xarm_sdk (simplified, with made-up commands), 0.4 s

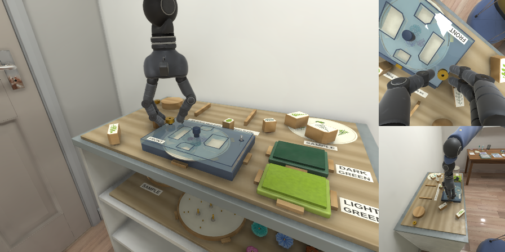R 677 -233 73, -1 0 -100, -61 79 1, 32, tips 0 -28 177, 15 26 178, -15 27 178. Camera 321 -587 276, 70 57 -43, 61 -79 -5
arm.set_servo_cartesian([676.8, -233.0, 73.0, 179.7, -0.2, -142.3])
arm.set_gripper_position(177)
arm.move_thumb(0.0, -27.7, 176.8)
arm.move_index(15.2, 26.4, 178.4)
arm.move_middle(-15.2, 26.5, 177.7)

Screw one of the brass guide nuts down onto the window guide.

arm.set_servo_cartesian([678.4, -231.3, 74.0, 179.5, -0.2, -96.4])
arm.set_gripper_position(178)
arm.move_index(15.2, 26.3, 178.5)
arm.move_middle(-15.2, 27.0, 177.8)
